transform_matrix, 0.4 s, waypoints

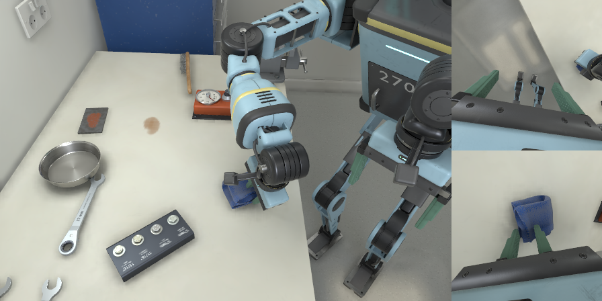R 516 -133 35, -14 -41 -90, -30 -85 43, 31. L 479 117 226, 0 0 -100, 0 -100 0, 110. Camera 909 187 662, -49 -53 -70, -74 67 1
right matrix: 0.945 -0.295 -0.143 0.516 -0.328 -0.853 -0.407 -0.133 -0.002 0.431 -0.902 0.035; gripper: 0.031
left matrix: 1.000 0.001 -0.001 0.479 0.001 -1.000 0.000 0.117 -0.001 0.000 -1.000 0.226; gripper: 0.110

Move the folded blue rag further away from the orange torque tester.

right matrix: 0.964 -0.260 -0.058 0.521 -0.267 -0.940 -0.213 -0.145 0.001 0.221 -0.975 0.076; gripper: 0.074
left matrix: 1.000 0.001 0.000 0.479 0.001 -1.000 0.000 0.118 0.000 0.000 -1.000 0.226
